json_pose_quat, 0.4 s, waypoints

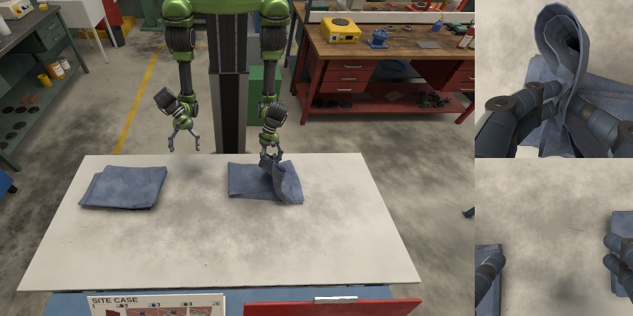R 524 -213 299, 59 1 -81, 0 -100 -1, 100, tips 0 -59 146, 12 57 147, -12 58 147. L 560 210 248, 40 35 -85, 14 -94 -32, 2, tips 0 19 143, 12 -1 146, -12 -1 146. Base. Camera 1277 -2 1114, -65 3 -76, 3 100 1
{"right": {"position": [0.524, -0.213, 0.299], "rotation": [0.005, -0.951, -0.001, -0.308], "gripper": 0.100, "thumb": [0.000, -0.059, 0.146], "index": [0.012, 0.057, 0.147], "middle": [-0.012, 0.058, 0.147]}, "left": {"position": [0.560, 0.210, 0.248], "rotation": [0.173, -0.961, -0.036, -0.213], "gripper": 0.002, "thumb": [0.000, 0.019, 0.143], "index": [0.012, -0.001, 0.146], "middle": [-0.012, -0.001, 0.146]}, "base": [0.000, 0.000, 0.000]}

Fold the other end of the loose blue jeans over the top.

{"right": {"position": [0.524, -0.199, 0.302], "rotation": [-0.001, -0.951, -0.003, -0.309], "thumb": [0.000, -0.058, 0.146], "index": [0.012, 0.058, 0.147]}, "left": {"position": [0.559, 0.224, 0.247], "rotation": [0.167, -0.962, -0.038, -0.213], "gripper": 0.000, "thumb": [0.000, 0.002, 0.136], "index": [0.012, 0.015, 0.137], "middle": [-0.012, 0.014, 0.137]}, "base": [0.000, 0.004, 0.001]}
